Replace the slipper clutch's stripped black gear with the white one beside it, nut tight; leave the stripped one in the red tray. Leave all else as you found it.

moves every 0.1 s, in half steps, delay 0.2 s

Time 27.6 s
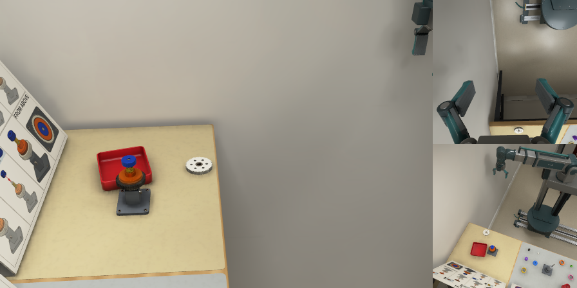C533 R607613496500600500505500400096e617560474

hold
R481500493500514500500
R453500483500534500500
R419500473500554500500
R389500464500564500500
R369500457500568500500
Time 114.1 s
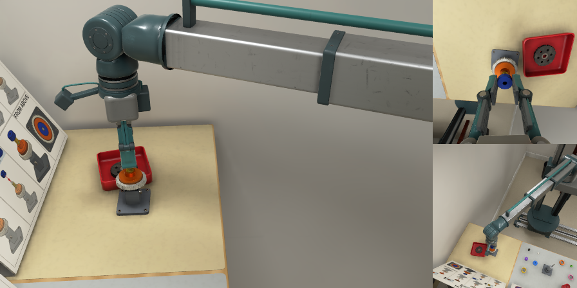C533 R460631446500600500482500598024e483575437

R500500500500500500510
R500500500500500500507
hold
hold
R500500500500492500500
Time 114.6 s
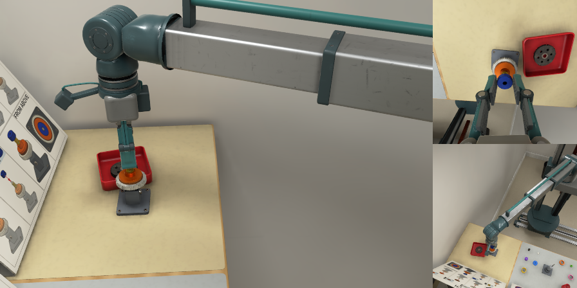C533 R460631446500600500482500598031e483575437

R500500500500454500500
R500500500500408500500
R500500500500372500500
R500500500500354500500
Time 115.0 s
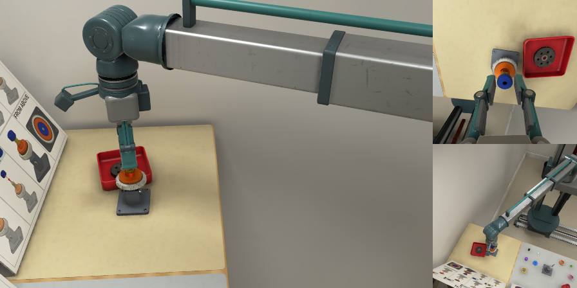C533 R460631446500600500471500596032e483575437

R500500500500346500500
R500500500500344500500
R500500500500344500500
R500500500500344500500
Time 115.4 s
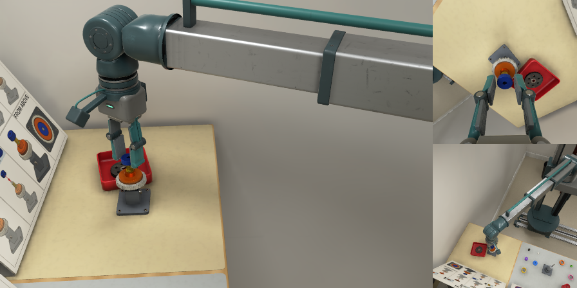C533 R460631446500600500413500549032e483575437

R500500500500344498500
R500500500500344498500
R500500500500344500500
R500500500500344500500
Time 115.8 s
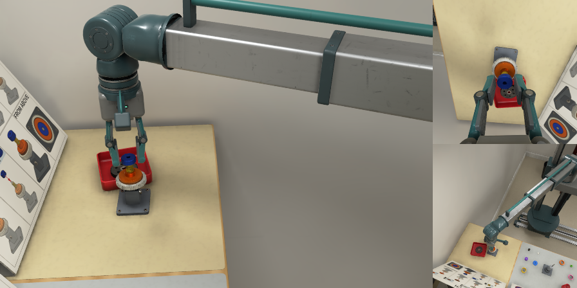C533 R460631446500600500405500468032e484575437

R500500500500344500500
R500500500500344500500
R500500500500344500500
R500500500500344500500
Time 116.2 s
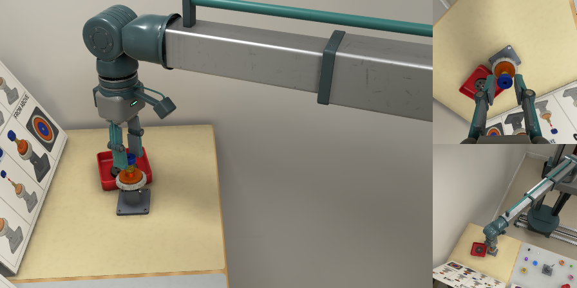C533 R460631446500600500460500408032e483575437

R500500500500344500500
R500500500500344500500
R500500500500344500500
R500500500500344500500
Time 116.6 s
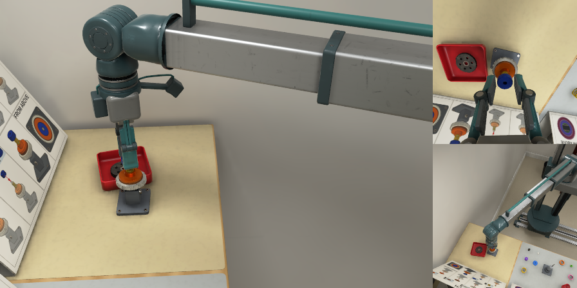C533 R460631446500600500541500409032e483575437

R500500500500344500500
R500500500500344500500
R500500500500344500500
R500500500500344500500
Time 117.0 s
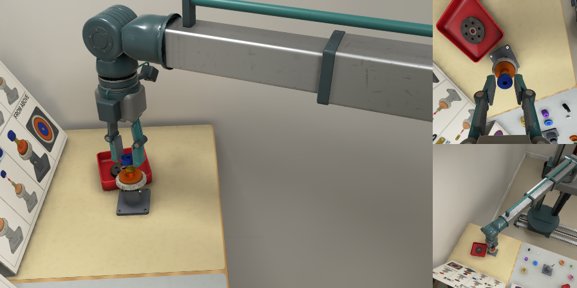C533 R460631446500600500595500470032e483575437

R500500500500344500500
R500500500500352500500
R500500500500390500500
hold
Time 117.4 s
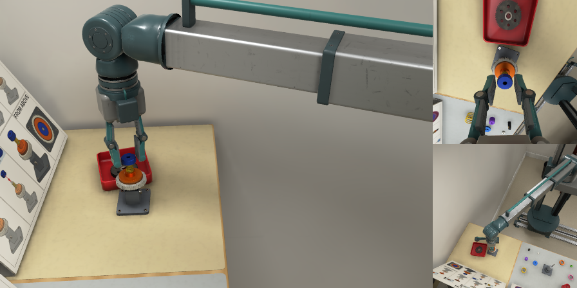C533 R460631446500600500586500551032e483575437

hold
hold
hold
hold
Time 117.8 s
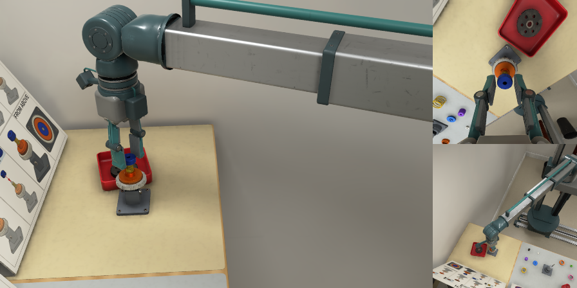C533 R460631446500600500562500579032e483575437

R500500500500500500468
hold
hold
hold
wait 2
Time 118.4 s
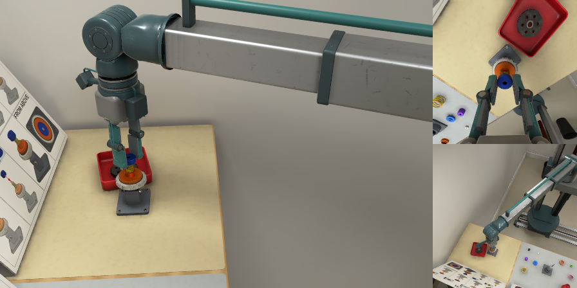C533 R460631446500600500561500579025e483575437

R500500500500508500500
R500500500500546500500
R500500500500592500500
R500500500500628500500
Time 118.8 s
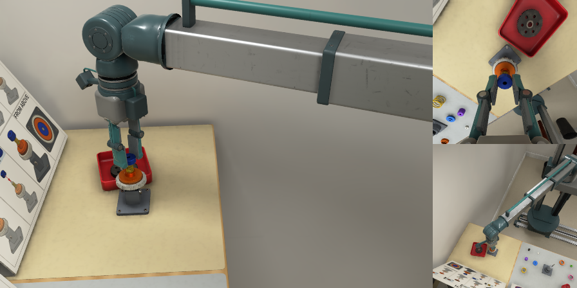C533 R460631446500600500562500579025e483575437

R500500500500646500500
R500500500500652500500
R500500500500656500500
R500500500500656500500
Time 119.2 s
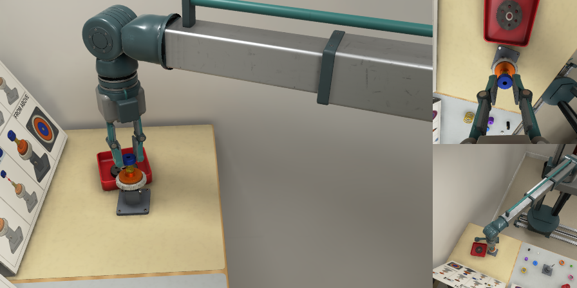C533 R460631446500600500594500534025e483575437

R500500500500656500500
R500500500500656500500
R500500500500656500500
R500500500500656500500
